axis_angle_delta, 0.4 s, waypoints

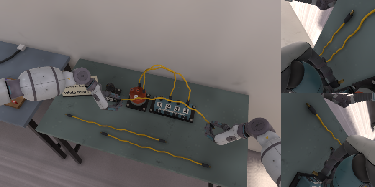R 685 -366 172, 69 50 -52, -72 52 -46, 7, tips 22 45 153, 34 74 155, 10 71 155. L 697 136 172, 57 -60 -57, 82 39 41, 7, tips 21 -44 153, 34 -72 155, 10 -71 155. Camera 143 -172 1149, 53 17 -83, 29 -96 -2

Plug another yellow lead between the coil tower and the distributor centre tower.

right position: 4.4 14.4 2.9; rotation: 0.71 -0.43 -0.56 25.8; gripper: 0.0; thumb: 0.3 2.7 -1.1; index: -0.2 -1.1 -0.4; middle: -0.2 -1.3 -0.6
left position: 3.8 8.9 2.8; rotation: -0.79 -0.33 0.51 24.1; gripper: 0.0; thumb: 0.4 -2.8 -1.1; index: -0.3 1.4 -0.5; middle: -0.1 1.2 -0.6
